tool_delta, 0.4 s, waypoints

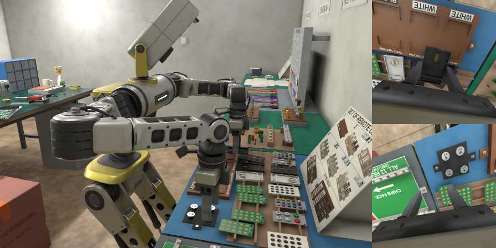R 57 416 619, 0 100 0, 34 0 94, 62. L 192 429 1035, 1 100 -4, 29 3 96, 55. Base. Camera 1300, 0 30 95, 100 1 0

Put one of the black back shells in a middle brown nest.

R500500500 L536412514502499497498 B500500500
